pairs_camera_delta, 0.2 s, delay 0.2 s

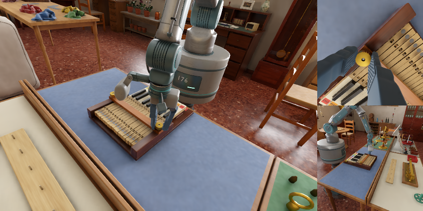R -10 68 565, -10 79 60, -97 -21 11, 25. Base. Camera 1196, 10 -79 -60

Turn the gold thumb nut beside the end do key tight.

position x=+0 y=+0 z=-1 rotation rx=+0.1 ry=+0.1 rz=+0.0 grip=+11 | base forward=+0 left=+0 turn_left=+0.0
